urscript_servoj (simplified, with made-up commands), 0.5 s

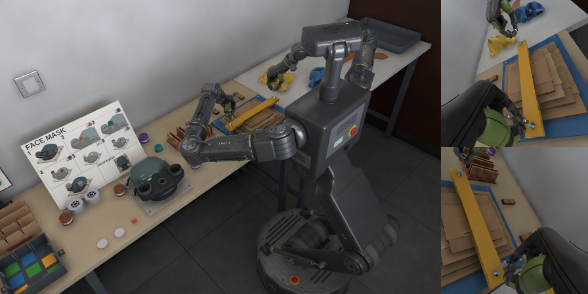R joints 110 67 -113 117 85 -46 15, 459 -228 127, 0 0 -100, 80 60 0, 7, tips 15 31 124, 16 62 125, 6 45 62, -10 43 56, -22 41 51. L joints 72 40 -66 104 88 -69 -13, 464 70 125, -1 0 -100, -30 95 0, 7, tips 16 -31 124, 16 -62 125, 6 -45 63, -10 -43 56, -22 -42 51. Torso joints 363. Base. Camera -504 905 1128, 57 -45 -69, -67 -74 -7
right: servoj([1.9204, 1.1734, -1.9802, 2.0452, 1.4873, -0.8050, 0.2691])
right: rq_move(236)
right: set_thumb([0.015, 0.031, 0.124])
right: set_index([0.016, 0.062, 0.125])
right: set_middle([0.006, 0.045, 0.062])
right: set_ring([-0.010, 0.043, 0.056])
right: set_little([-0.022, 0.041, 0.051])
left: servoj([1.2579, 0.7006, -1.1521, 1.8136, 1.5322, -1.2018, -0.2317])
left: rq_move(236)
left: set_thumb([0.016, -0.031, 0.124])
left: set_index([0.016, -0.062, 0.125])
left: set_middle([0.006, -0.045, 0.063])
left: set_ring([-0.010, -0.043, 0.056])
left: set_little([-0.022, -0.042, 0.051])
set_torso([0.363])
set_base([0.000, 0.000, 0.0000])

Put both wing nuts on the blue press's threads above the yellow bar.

right: servoj([1.8954, 1.1739, -1.9872, 2.0467, 1.4587, -0.7828, 0.2786])
right: rq_move(255)
right: set_thumb([0.017, 0.044, 0.120])
right: set_index([0.017, 0.049, 0.121])
right: set_ring([-0.011, 0.043, 0.056])
right: set_little([-0.021, 0.041, 0.052])
left: servoj([1.2373, 0.7064, -1.1571, 1.8135, 1.5206, -1.1863, -0.2436])
left: rq_move(255)
left: set_thumb([0.017, -0.042, 0.121])
left: set_index([0.017, -0.051, 0.122])
left: set_middle([0.006, -0.045, 0.062])
set_base([0.000, 0.000, -0.0001])
